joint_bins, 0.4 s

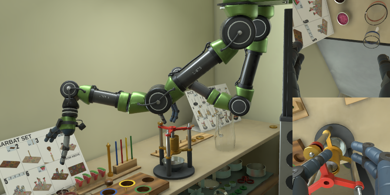R joints -5 7 114 33 -95 134, 510 -121 246, 0 0 -100, -48 -88 0, 33, tips 0 -24 145, 12 25 147, -12 25 147. L joints 20 45 58 -27 -101 -46, 728 506 276, 47 14 -87, -80 49 -35, 126, tips 0 75 145, 12 -74 147, -12 -74 147. Torso joints 752. Base. Camera -213 1584 744, 44 -88 -20, -90 -43 -5

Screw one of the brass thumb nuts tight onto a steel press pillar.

123 128 129 125 130 132 72 128 127 129 128 128 128 128 128 128 128 128 127 128 128 128 255 128 128 128 128 128 128 128 128 128 128 128 128 128
